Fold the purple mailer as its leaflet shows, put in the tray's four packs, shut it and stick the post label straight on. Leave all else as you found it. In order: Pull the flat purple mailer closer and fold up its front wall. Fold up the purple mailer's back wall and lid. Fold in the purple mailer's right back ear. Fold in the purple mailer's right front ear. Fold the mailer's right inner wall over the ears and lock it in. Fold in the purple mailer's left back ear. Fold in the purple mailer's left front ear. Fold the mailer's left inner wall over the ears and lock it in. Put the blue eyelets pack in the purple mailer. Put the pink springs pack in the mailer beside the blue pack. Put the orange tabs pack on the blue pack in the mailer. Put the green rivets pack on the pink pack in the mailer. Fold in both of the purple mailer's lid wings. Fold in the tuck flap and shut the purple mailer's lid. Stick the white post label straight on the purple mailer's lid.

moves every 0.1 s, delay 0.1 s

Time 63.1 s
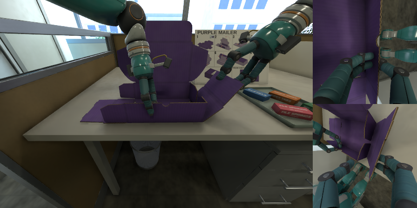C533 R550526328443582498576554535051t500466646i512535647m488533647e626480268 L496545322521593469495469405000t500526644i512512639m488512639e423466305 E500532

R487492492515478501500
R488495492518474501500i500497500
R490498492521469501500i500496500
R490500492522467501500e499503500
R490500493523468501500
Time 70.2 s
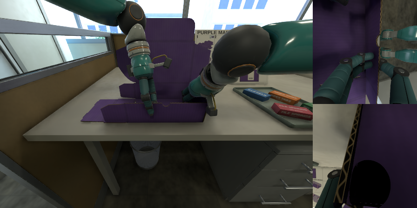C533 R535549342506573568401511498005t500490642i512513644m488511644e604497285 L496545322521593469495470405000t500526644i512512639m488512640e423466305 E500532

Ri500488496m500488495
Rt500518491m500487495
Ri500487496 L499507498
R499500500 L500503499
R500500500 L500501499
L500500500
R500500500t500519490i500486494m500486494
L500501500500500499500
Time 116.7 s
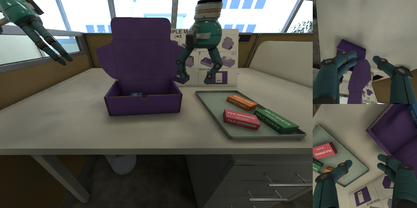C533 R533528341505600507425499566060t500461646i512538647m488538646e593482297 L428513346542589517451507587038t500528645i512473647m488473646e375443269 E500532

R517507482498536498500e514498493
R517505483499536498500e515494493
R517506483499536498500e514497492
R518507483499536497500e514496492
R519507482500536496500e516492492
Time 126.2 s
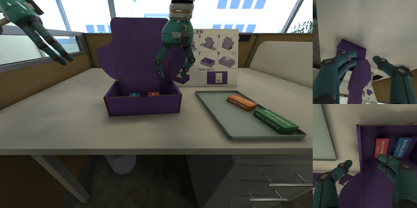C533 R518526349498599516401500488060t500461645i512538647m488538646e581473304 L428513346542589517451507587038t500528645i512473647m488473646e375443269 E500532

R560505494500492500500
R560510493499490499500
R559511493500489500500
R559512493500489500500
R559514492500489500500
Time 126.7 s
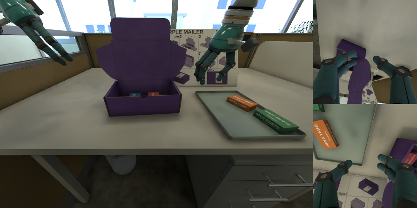C533 R551531345495599515405500470060t500461645i512538647m488538646e608472290 L428513346542589517451507587038t500528645i512473647m488473646e375443269 E500532

R558515493500491500500e532492468
R555515494500494500500
R547515495500497500500
R532512497
R514506499
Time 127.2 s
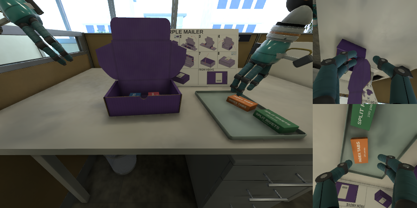C533 R579539341493599514409499459060t500461645i512538647m488538646e624469273 L428513346542589517451507587038t500528645i512473647m488473646e375443269 E500532

hold
R499500500500500499500
hold
hold
R499513502
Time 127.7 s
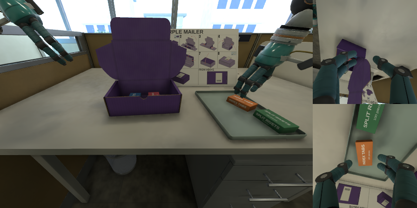C533 R581539341494599514409500459060t500461645i512538647m488538646e625469272 L428513346542589517451507587038t500528645i512473647m488473646e375443269 E500532

R499526503
R500527502
R500519501
R500511499
hold
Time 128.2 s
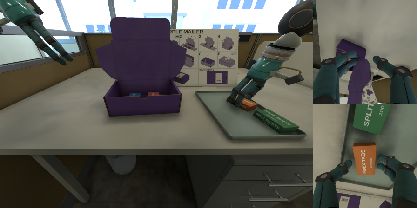C533 R581550342494599514409500459060t500461645i512538647m488538646e624474273 L428513346542589517451507587038t500528645i512473647m488473646e375443269 E500532

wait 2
Rt500505500i500495500m500495500
hold
Rt500505500i500495500m500495500
Rt500505500i500495500m500495500
Rt500505500i500495500m500495500
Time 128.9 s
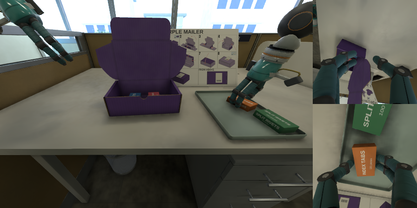C533 R581550342494599514409500459050t500466646i512534647m488533646e624475273 L428513346542589517451507587038t500528645i512473647m488473646e375443269 E500532

Rt500505500i500495500m500495500
Rt500505500i500495500m500495500
Rt500501500i500499500m500499500
Rt500505499i500497499m500497499
Rt500509497i500494498m500494498
Rt500512497i500491498m500492498
hold
R500498500t500511497i500491498m500491498
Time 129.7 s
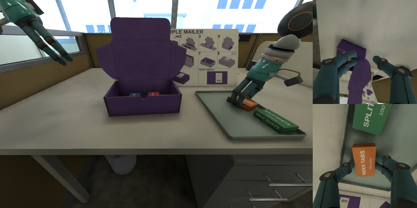C533 R581550342494599514409500459041t500471645i512529646m488529646e624475273 L428513346542589517451507587038t500528645i512473647m488473646e375443269 E500532

R500494500
R500484501
R499472501
R499472500
R500485499
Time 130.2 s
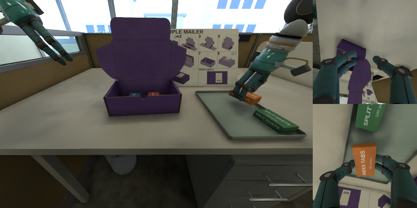C533 R581542342494599515409500459041t500471645i512529646m488529646e625472273 L428513346542589517451507587038t500528645i512473647m488473646e375443269 E500532

hold
hold
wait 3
R500501500
hold
hold
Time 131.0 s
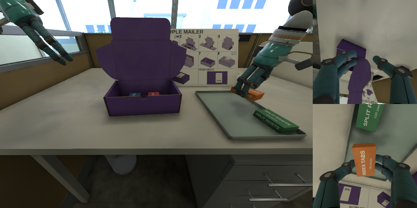C533 R581540342494599514409500459041t500471645i512529646m488529646e625470272 L428513346542589517451507587038t500528645i512473647m488473646e375443269 E500532

hold
R478487502500501500500
R455474504500502500500e484495522
R444475506500505500500e476497529
R441484506499509500500e469503533
R440489507500511500500
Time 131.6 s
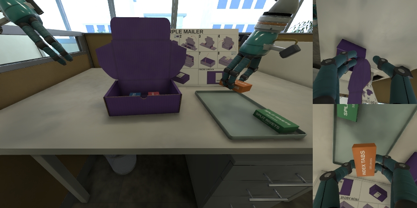C533 R565532343494599515407500463041t500471645i512529646m488529646e619469280 L428513346542589517451507587038t500528645i512473647m488473646e375443269 E500532

R440491507500511500500 L500501500
R440490507500510500500
R439492506500510500500
R439495505500509500500
R440498503500506500500
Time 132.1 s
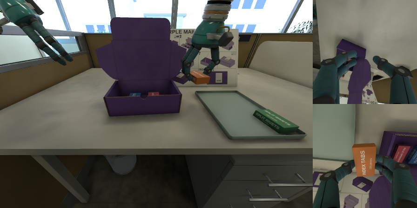C533 R532527347497599515402500482041t500471645i512529646m488529646e596472298 L428513346542589517451507587038t500528645i512473647m488473646e375443269 E500532

R439500501501504500500e448499517
R439502499e447499513
R440503499500502501500e446500509
R441506500
R447515500500501500500
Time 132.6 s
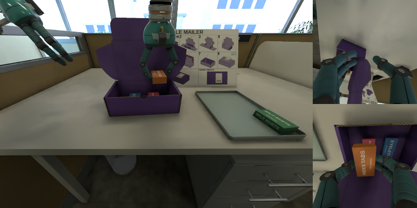C533 R498527348499599515401500490041t500471645i512529646m488529646e566473306 L428513346542589517451507587038t500528645i512473647m488473646e375443269 E500532

R457527499501501500500
R475531500501501501500
R492530500
R500525500
R501517500
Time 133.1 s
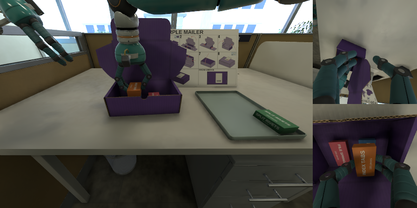C533 R480541348499599515400500492041t500471645i512529646m488529646e547480305 L428513346542589517451507587038t500528645i512473647m488473646e375443269 E500532

R501509500
hold
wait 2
Rt500505499i500495499m500496499
Rt500499500i500499500m500499500
Rt500499500i500502500m500502500
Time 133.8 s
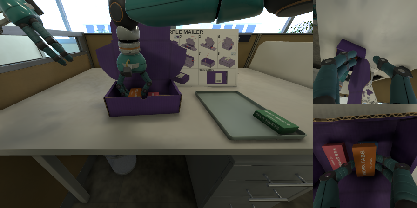C533 R480545348498599516400500491042t500470645i512529646m488529646e547482304 L428513346542589517451507587038t500528645i512473647m488473646e375443269 E500532

Rt500498500i500503500m500503500
Rt500497500i500504500m500504500
Rt500492500i500507500m500507500
hold
hold
hold
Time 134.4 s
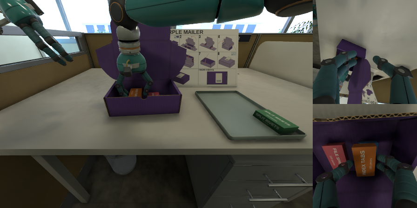C533 R480545348498599516400500491057t500462645i512536647m488536646e547482304 L428513346542589517451507587038t500528645i512473647m488473646e375443269 E500532

hold
R500499500
R500498500
R501484500
R504461500
R518454501e520474508
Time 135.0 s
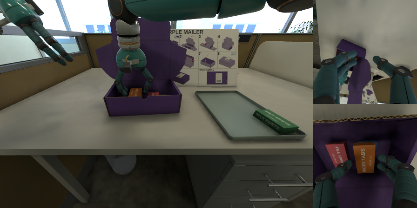C533 R480540348498599516400500491059t500461645i512537647m488537646e547481305 L428513346542589517451507587038t500528645i512473647m488473646e375443269 E500532

R538468500
R553483500
R559491501
R560496500
R559498499
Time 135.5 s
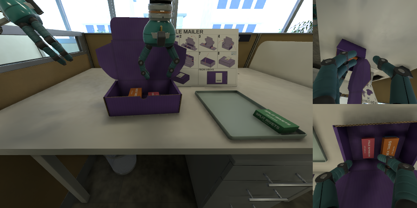C533 R505527348498599516400499491059t500461645i512537647m488537646e569473306 L428513346542589517451507587038t500528645i512473647m488473646e375443269 E500532

R559499496e552496484
R559502489500499499500e552495480
R556505481e551497475
R553508475e550498471
R552508472499499500500
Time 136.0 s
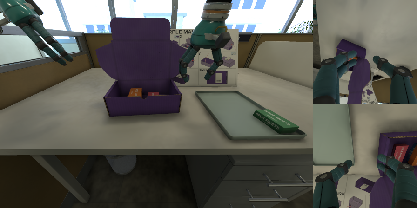C533 R537528342498599516400500490059t500461645i512537647m488537646e599472296 L428513346542589517451507587038t500528645i512473647m488473646e375443269 E500532

R551509471
R551508471500499500500
R551510470
R551511471
R552512473499499500500
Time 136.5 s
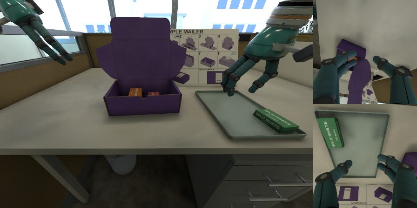C533 R565533325498599516401500489059t500461645i512537647m488537646e624468274 L428512346542589517451507587038t500528645i512473647m488473646e375443269 E500532

R549513478
R543515484
R530512490
R514506496
hold
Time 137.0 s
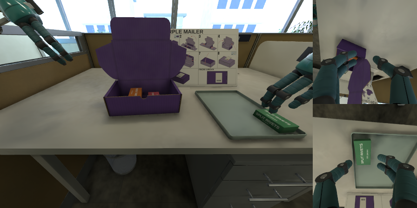C533 R587539316498599515401500488059t500461645i512537647m488537646e634459254 L428512346542589517451507587038t500528645i512473647m488473646e375443269 E500532

hold
hold
R502513501500501500500
R504525501
R504526501e498509506
R501519501
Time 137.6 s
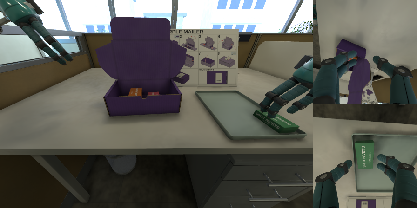C533 R588545316498599515401500488059t500461645i512537647m488537646e635461254 L428513346542589517451507587038t500528645i512473647m488473646e375443269 E500532

R500510500
hold
hold
hold
Rt500505500i500495500m500495500
hold
